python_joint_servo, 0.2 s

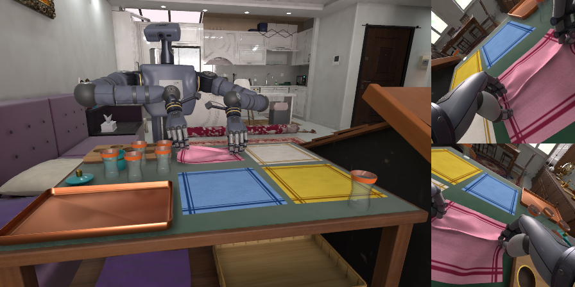R joints 81 30 -88 111 42 -85 101, 549 -44 45, 8 18 -98, 97 -26 3, 0, tips 14 45 122, 19 56 125, 3 52 124, -13 50 122, -28 52 109. L joints 64 42 -68 106 46 -71 47, 577 134 15, 1 -3 -100, -97 25 -2, 36, tips 14 -16 125, 21 -67 125, 4 -67 126, -12 -67 122, -27 -70 109. Torso joints 530. Base. Camera 1399 -272 286, -89 37 -26, 38 93 0
right.servo_j([1.418, 0.518, -1.540, 1.940, 0.739, -1.486, 1.771])
right.gripper.move(0.000)
right.move_thumb(0.014, 0.045, 0.122)
right.move_index(0.019, 0.056, 0.125)
right.move_middle(0.003, 0.052, 0.124)
right.move_ring(-0.013, 0.050, 0.122)
right.move_little(-0.028, 0.052, 0.109)
left.servo_j([1.109, 0.739, -1.187, 1.855, 0.806, -1.231, 0.823])
left.gripper.move(0.036)
left.move_thumb(0.014, -0.016, 0.125)
left.move_index(0.021, -0.067, 0.125)
left.move_middle(0.004, -0.067, 0.126)
left.move_ring(-0.012, -0.067, 0.122)
left.move_little(-0.027, -0.070, 0.109)
torso.move(0.530)
base.move(0.000, 0.000, 0.000)

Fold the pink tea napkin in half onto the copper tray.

right.servo_j([1.418, 0.517, -1.541, 1.935, 0.739, -1.483, 1.769])
right.move_thumb(0.020, 0.076, 0.104)
right.move_index(0.020, 0.034, 0.115)
right.move_middle(0.004, 0.045, 0.120)
right.move_ring(-0.013, 0.051, 0.122)
right.move_little(-0.028, 0.053, 0.109)
left.servo_j([1.102, 0.738, -1.190, 1.848, 0.798, -1.219, 0.823])
left.gripper.move(0.018)
left.move_thumb(0.015, -0.022, 0.125)
left.move_index(0.021, -0.062, 0.125)
left.move_middle(0.004, -0.061, 0.126)
left.move_ring(-0.012, -0.061, 0.122)
left.move_little(-0.027, -0.065, 0.109)
